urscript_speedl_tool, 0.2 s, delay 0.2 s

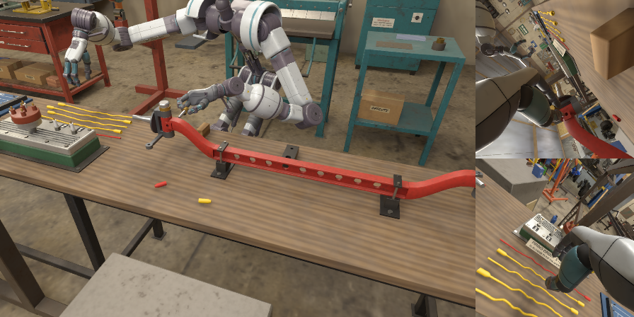R -692 555 1404, -7 100 2, -29 0 -96, 55, tips 21 21 153, 30 96 155, 6 96 154. L -211 613 1207, -34 2 -94, 94 0 -34, 7, tips 23 -41 153, 30 -66 154, 5 -71 155. Base. Camera 1578, 0 58 82, 100 1 0

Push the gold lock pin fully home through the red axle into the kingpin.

speedl(in_tool([0.000, 0.000, 0.000, 0.00, 0.00, 0.00]), a=5) # right
rq_move(138) # right
set_thumb([0.000, 0.000, 0.000]) # right
set_index([0.000, 0.000, 0.000]) # right
set_middle([0.000, 0.000, 0.000]) # right
speedl(in_tool([0.001, 0.001, 0.002, 0.00, 0.00, 0.00]), a=5) # left
rq_move(255) # left
set_thumb([-0.007, -0.002, 0.004]) # left
set_index([0.000, 0.000, 0.000]) # left
set_middle([0.000, 0.000, 0.000]) # left
set_base([0.000, 0.000, 0.00])
